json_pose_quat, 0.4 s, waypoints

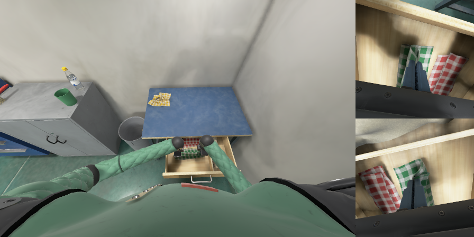R 455 -207 743, 5 0 -100, -100 0 -5, 2. L 453 -18 743, 5 0 -100, 100 0 5, 2. Base. Camera 131 -5 1654, 58 -3 -81, -5 -100 0
{"right": {"position": [0.455, -0.207, 0.743], "rotation": [0.017, -0.708, 0.706, -0.018], "gripper": 0.002}, "left": {"position": [0.453, -0.018, 0.743], "rotation": [0.021, 0.708, 0.705, 0.017], "gripper": 0.002}, "base": [0.000, 0.000, 0.000]}

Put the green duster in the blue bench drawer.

{"right": {"position": [0.438, -0.208, 0.769], "gripper": 0.000}, "left": {"position": [0.435, -0.018, 0.769], "rotation": [0.020, 0.708, 0.706, 0.017], "gripper": 0.001}}
